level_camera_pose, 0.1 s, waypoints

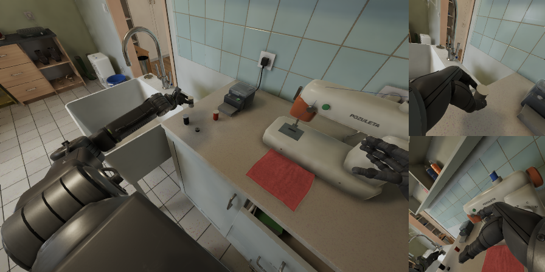R 317 245 175, -69 15 71, 71 -3 70, 81, tips 13 -10 103, 18 89 104, 3 90 105, -11 90 102, -24 88 86. L -71 426 629, 76 54 36, 43 0 -90, 13, tips 12 -21 104, 13 -56 105, 6 -37 57, -8 -34 51, -18 -33 46. Camera 500, 0 74 68, 100 0 0
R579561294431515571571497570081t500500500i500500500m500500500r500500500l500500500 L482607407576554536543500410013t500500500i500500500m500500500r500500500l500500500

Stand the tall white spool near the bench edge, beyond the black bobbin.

R579561293 L497603383581554523527500404000t501486496i502514496m500500497r500500498l500499498
